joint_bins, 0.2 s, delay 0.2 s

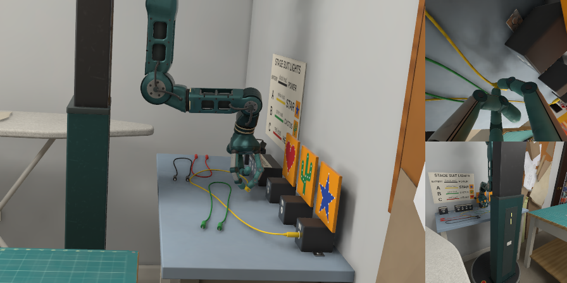R joints 11 -8 102 18 -99 74, 326 -62 42, 5 -35 -93, 12 -93 36, 18, tips 0 29 104, 10 6 150, -10 6 150. Torso joints 812. Base. Camera -56 -1554 491, 18 96 -21, 98 -17 7

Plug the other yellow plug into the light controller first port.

95 126 131 127 125 120 6 128 128 128 128 128 128 128 128 128 128 128 128 128
